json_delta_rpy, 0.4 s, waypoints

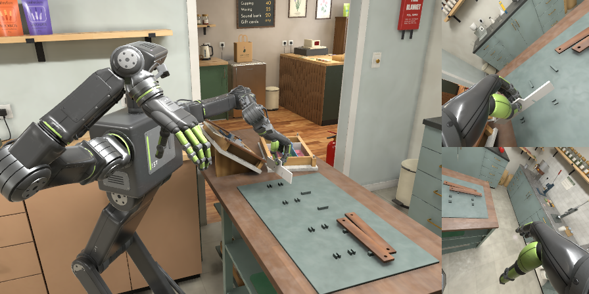R 361 -299 396, 0 1 -100, 100 0 0, 96, tips 15 -12 123, 21 106 124, 4 106 125, -13 107 122, -28 104 102. L 427 296 150, 0 0 -100, -76 -65 0, 0, tips 15 -39 124, 23 -54 125, 5 -52 126, -10 -43 56, -22 -42 51. Base. Camera 724 -896 687, -39 85 -36, 91 40 -3

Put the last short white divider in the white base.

{"right": {"position": {"x": -3.7, "y": 3.3, "z": 1.7}, "rotation": {"roll": -0.1, "pitch": -0.1, "yaw": 0.0}, "thumb": {"thumb_x": 0.0, "thumb_y": 0.1, "thumb_z": 0.0}}, "left": {"position": {"x": -3.3, "y": 2.3, "z": 0.5}, "rotation": {"roll": -0.2, "pitch": -0.1, "yaw": 0.0}, "thumb": {"thumb_x": 2.4, "thumb_y": -20.4, "thumb_z": -8.5}, "index": {"index_x": -1.7, "index_y": 8.9, "index_z": -3.9}, "middle": {"middle_x": 0.2, "middle_y": 10.1, "middle_z": -5.1}, "ring": {"ring_x": -0.2, "ring_y": -0.2, "ring_z": -0.2}, "little": {"little_x": 0.4, "little_y": 0.0, "little_z": -0.1}}, "base": {"forward": 28.7, "left": -32.9, "turn_left": 0.0}}
